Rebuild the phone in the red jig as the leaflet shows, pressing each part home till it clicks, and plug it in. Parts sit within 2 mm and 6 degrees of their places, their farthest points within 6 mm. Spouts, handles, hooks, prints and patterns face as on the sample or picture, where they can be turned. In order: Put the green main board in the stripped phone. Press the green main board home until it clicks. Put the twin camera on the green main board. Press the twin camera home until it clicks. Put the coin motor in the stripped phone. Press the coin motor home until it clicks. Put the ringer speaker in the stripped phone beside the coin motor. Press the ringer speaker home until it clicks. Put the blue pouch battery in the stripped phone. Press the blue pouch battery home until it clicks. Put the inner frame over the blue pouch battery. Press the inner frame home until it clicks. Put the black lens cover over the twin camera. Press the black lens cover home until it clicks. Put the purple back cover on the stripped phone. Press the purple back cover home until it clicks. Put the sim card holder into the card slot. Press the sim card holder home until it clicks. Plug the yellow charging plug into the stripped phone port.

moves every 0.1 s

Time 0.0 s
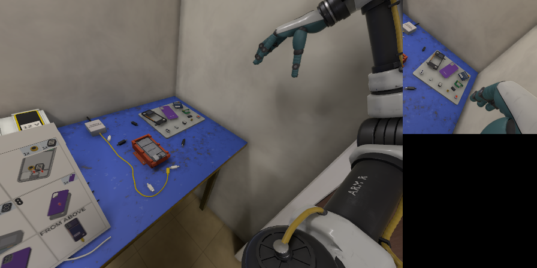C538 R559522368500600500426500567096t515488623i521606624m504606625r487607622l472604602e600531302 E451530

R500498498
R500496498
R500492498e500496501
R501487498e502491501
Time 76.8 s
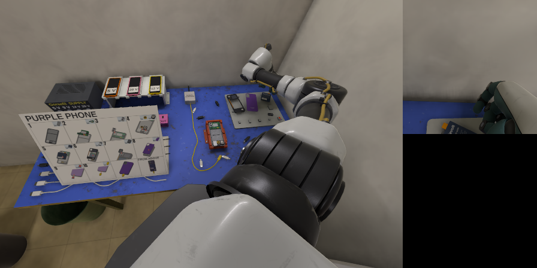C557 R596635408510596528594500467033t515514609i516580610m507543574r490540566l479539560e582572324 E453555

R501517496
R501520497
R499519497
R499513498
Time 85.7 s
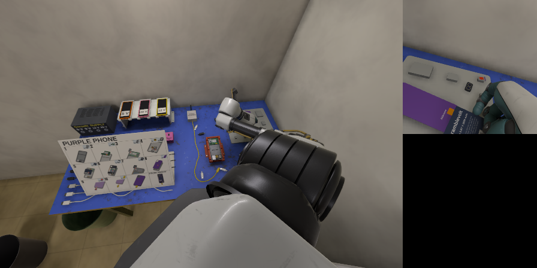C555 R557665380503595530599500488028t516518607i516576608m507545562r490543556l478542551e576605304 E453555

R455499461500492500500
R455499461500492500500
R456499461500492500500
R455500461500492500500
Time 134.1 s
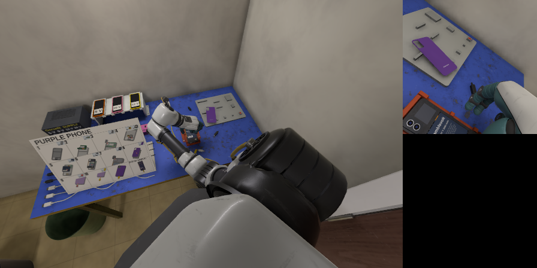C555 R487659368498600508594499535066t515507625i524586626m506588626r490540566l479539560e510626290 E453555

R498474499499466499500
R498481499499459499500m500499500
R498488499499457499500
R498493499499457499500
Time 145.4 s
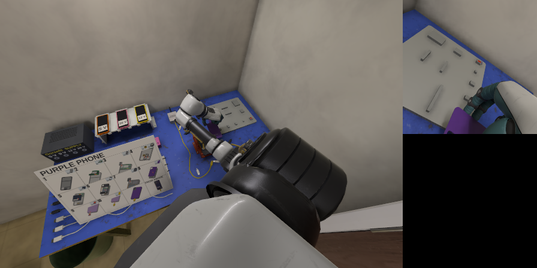C555 R514662379502600506594496533052t515510624i523577625m506578625r490541558l478541552e532624301 E453555

R470503456500497499500
R475508464497499498500
R481513474494500497500
R489515485494500498500
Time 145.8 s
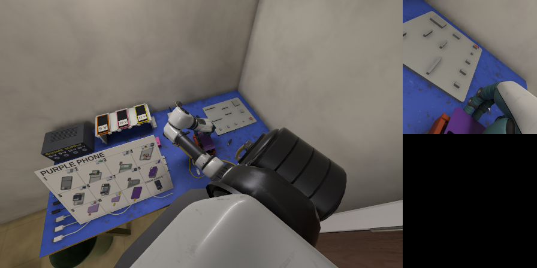C555 R504665365505600503593495536052t515510624i523577625m506578625r490541558l478541552e524629290 E453555

R495514493
R499507498t499508500r499501499
R500502499
hold
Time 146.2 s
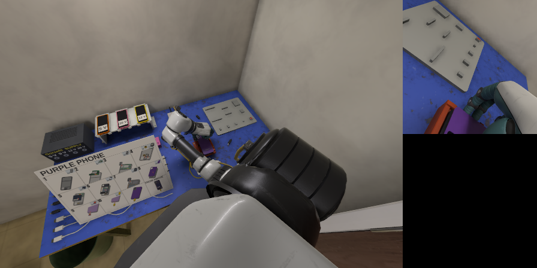C555 R503669363505600500593495536052t515510624i523577625m506578625r490542557l478541552e522629288 E453555

hold
R499500500498500498500
R498502501496499497500
R498503502
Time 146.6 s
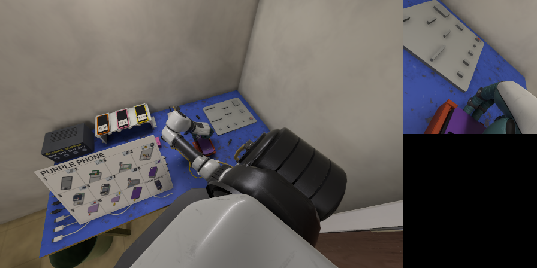C555 R503670363507600497593494536052t514510624i523577625m506578625r490542557l478542552e521628289 E453555

R499503500498500499500
hold
R500501499
hold
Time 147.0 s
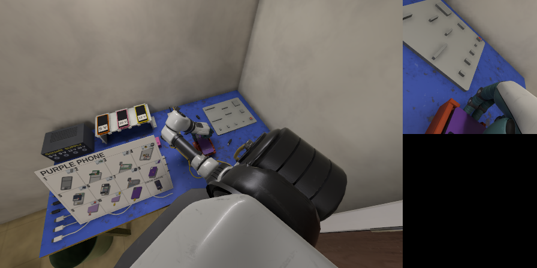C555 R502671363508600496593494537053t514510624i523577625m506578625r490542557l478542552e520628290 E453555

hold
Rt501504500i500498500m500498500
Rt501500500i500499500m500499500
Rt500498500i500502500m500502500
R500500499t500498500i500502500m500502500
Ri500502500m500502500
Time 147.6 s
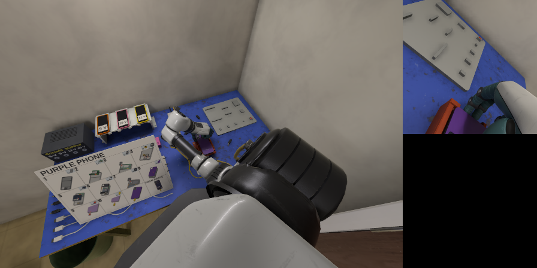C555 R503671363508600495593494537056t514508624i523579625m506579625r490542557l478542552e520628290 E453555

hold
R499498499
R499495499t500499500
R500493499
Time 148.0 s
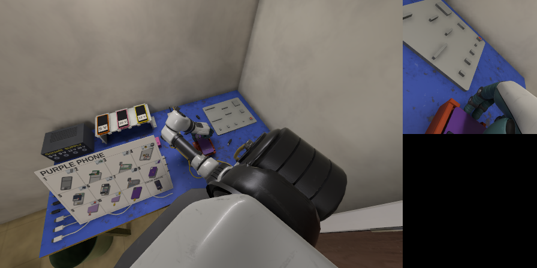C555 R502670363508600495593494537057t514507624i524580625m506580625r490542557l478542552e520628290 E453555

R500491499t500501500i500502500m500503500r500499502l500499501
R500492499t501503500i500503500r500499504
Rl501498503
Rl501498504
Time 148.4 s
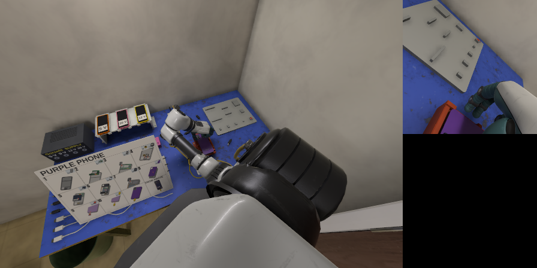C555 R503668363508600495593494537058t514510624i524582625m506583625r490541561l478540554e521628290 E453555

Rr500500502
Rr500500502l501499503
Rt500506500i500494500m500494500r500499505l500500504
R501498496501500501500t500512500i500488500m500488500
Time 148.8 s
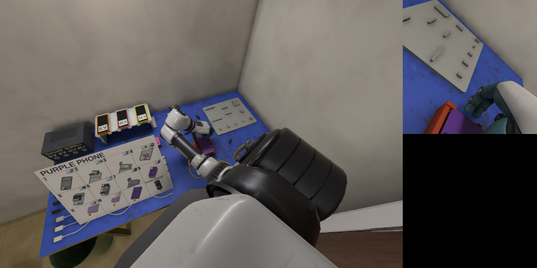C555 R503668363508600495593494537052t515513624i524580625m506580625r490541565l479538559e521628290 E453555

R502498493501500502500t500512500
R503499490501500502500t501505500i500498500m500498500l501500500
R503499490501500502500t501506499i500499500m500499499r500500498l501501498
R503499490501500502500r500500497
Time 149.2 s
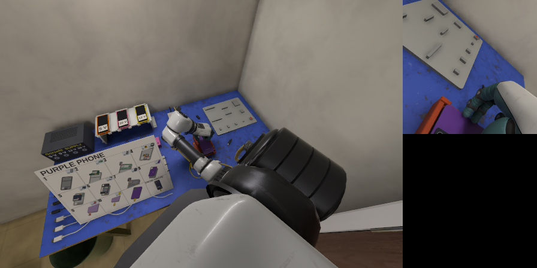C555 R504668360505600497593497536036t516522624i524573625m506573625r490540565l479539559e523629287 E453555

R502499491501500503500t500506499i500497500m500497499
R502498491502500503500t500506499i500496499m500496499l500500499
R502498491t500506499i500495499m500496499r500501499l500500499
R502498491501500502500t500506499m500496500r500501498l500500498
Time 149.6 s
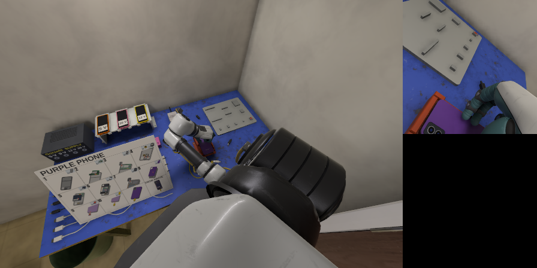C555 R505668357502600499593499536025t516529623i524568624m506569624r490541563l479540557e526630284 E453555

R502500492501500502500t499496501i500503501m500502501r500500503l500499502
R501503494t499494502i500503501m500502502r500499503
R500507497
R499510498t500496501
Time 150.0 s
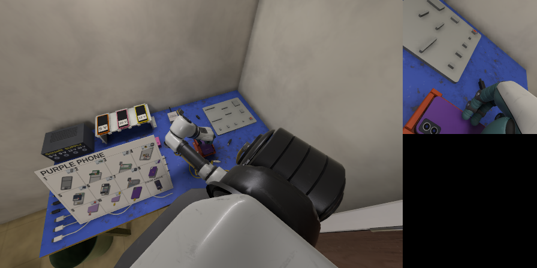C555 R505669356500600501593500536028t515527624i523569625m506570625r490540566l478539559e528631282 E453555

R498514498t500495501
R498517498m500501501
R498520498t500494501i500502501
R498520498
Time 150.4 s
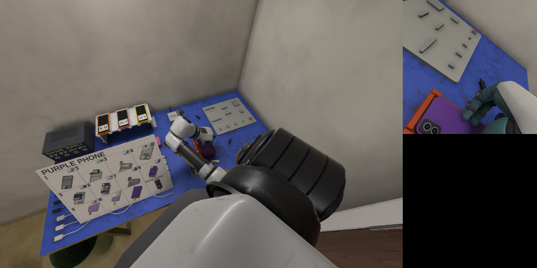C555 R505669357500600502593500536028t515526623i523569625m506570624r490540566l478539559e528631283 E453555

Rt500493501
R498520497497499500500t500493502m501502502
Rt500492502i501503501
Rt500494502
R498517497t501501500i500499500m500499500r500500499l501501499
R499511498t501506499i500497499m500497499r500500497l501501497
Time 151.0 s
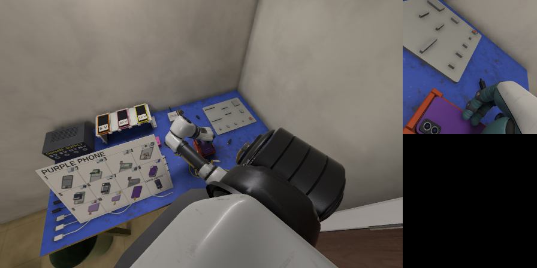C555 R505669357500600502593500537028t515527623i523569625m506570624r490540565l479539559e528631283 E453555

R499506498i500497500
R500499498t501505500m500497500r500500497
R500494498499500500500t500504499r500500497l500500498
R500489498t499493502i500502501m500504502r500500502l500500502
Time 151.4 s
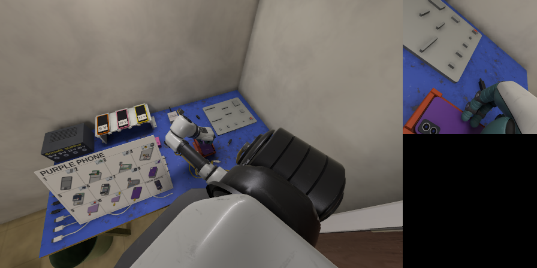C555 R505668355499600500593501537020t516531623i523567625m506567624r490540562l479540556e529631281 E453555

R499487498r500500502l500499503
R499488499l500499503
R499492499t500497500i500501500m500501500r500500502l500500502
hold
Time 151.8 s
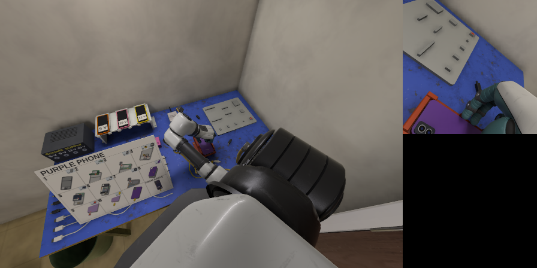C555 R505664355499600500593501537032t515524625i523570626m506570626r490540565l478539559e528630282 E453555

hold
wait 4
R499500500
hold
hold
